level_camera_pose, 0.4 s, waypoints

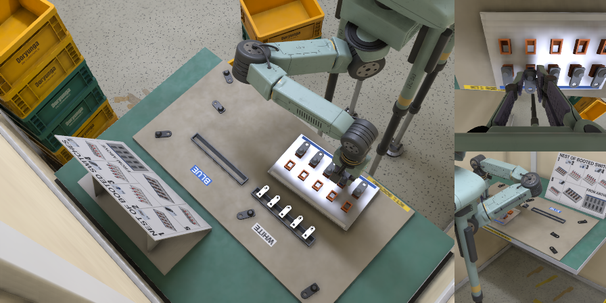R 234 1295 536, 0 100 0, -75 0 66, 22. Base. Camera 1376, -7 90 44, 100 8 0
R559824384500600500425500566022 B500500500

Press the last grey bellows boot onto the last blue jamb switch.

R559825384500600500425500566012
